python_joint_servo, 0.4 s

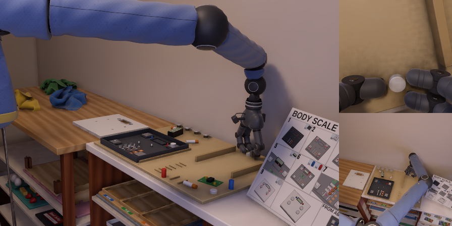R joints 87 32 -107 61 -70 7 50, 955 -347 19, 1 3 -100, 33 94 3, 23, tips 0 -23 158, 15 22 160, -15 22 160. Torso joints 806. Base. Camera -240 -1405 588, 59 77 -26, 80 -61 2
arm.servo_j([1.513, 0.556, -1.876, 1.061, -1.227, 0.127, 0.876])
arm.gripper.move(0.023)
arm.move_thumb(0.000, -0.023, 0.158)
arm.move_index(0.015, 0.022, 0.160)
arm.move_middle(-0.015, 0.022, 0.160)
torso.move(0.806)
base.move(0.000, 0.000, 0.000)

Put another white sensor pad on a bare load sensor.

arm.servo_j([1.512, 0.556, -1.875, 1.062, -1.226, 0.126, 0.877])
arm.gripper.move(0.014)
arm.move_thumb(0.000, -0.018, 0.158)
arm.move_index(0.015, 0.017, 0.160)
arm.move_middle(-0.015, 0.017, 0.160)
